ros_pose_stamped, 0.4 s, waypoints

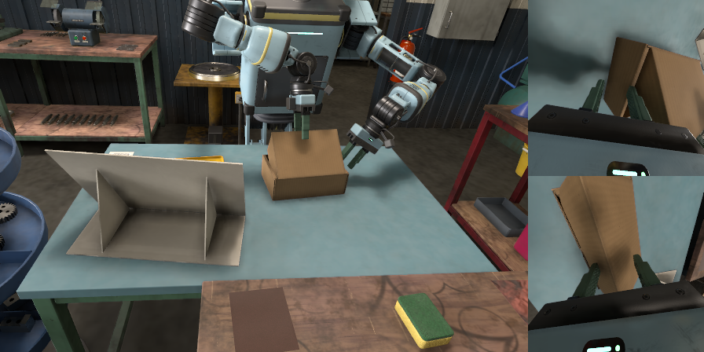R 436 -47 176, 32 2 -95, 95 4 32, 60. L 454 116 77, 3 -52 -85, 5 -85 52, 41. Base. Camera 1366 -362 627, -83 18 -53, 18 98 6
right_pose: {position: {x: 0.4360, y: -0.0471, z: 0.1757}, orientation: {x: 0.682, y: 0.713, z: 0.118, w: 0.111}}
right_gripper: {position: 0.0602}
left_pose: {position: {x: 0.4536, y: 0.1164, z: 0.0769}, orientation: {x: 0.962, y: 0.029, z: 0.008, w: 0.270}}
left_gripper: {position: 0.0411}
base: {forward: 0.0000, left: 0.0000, turn_left: 0.000}

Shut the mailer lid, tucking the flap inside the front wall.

right_pose: {position: {x: 0.4216, y: -0.0458, z: 0.1362}, orientation: {x: 0.655, y: 0.685, z: 0.233, w: 0.217}}
right_gripper: {position: 0.0595}
left_pose: {position: {x: 0.4529, y: 0.1168, z: 0.0689}, orientation: {x: 0.966, y: 0.030, z: 0.007, w: 0.257}}
left_gripper: {position: 0.0398}
base: {forward: 0.0001, left: 0.0001, turn_left: 0.000}
